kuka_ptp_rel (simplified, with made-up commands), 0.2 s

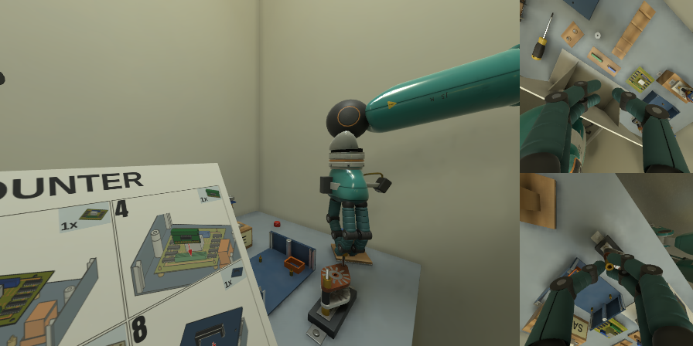R joints 86 72 -80 104 -84 79 62, 450 -272 104, -4 1 -100, -98 22 4, 1, tips 0 -9 145, 12 10 146, -12 7 147. L joints 110 72 -73 105 -66 99 28, 418 212 317, 0 0 -100, 86 -51 -1, 16, tips 0 17 146, 12 -16 147, -12 -16 146. Torso joints 479. Base. Camera 196 -27 276, 95 -29 -11, -29 -96 0

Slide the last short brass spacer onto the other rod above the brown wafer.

R: PTP_REL {A1 -0.51, A2 -0.25, A3 -0.18, A4 -0.17, A5 -0.45, A6 -0.50, A7 -0.02}
R: GRIP(0.0)
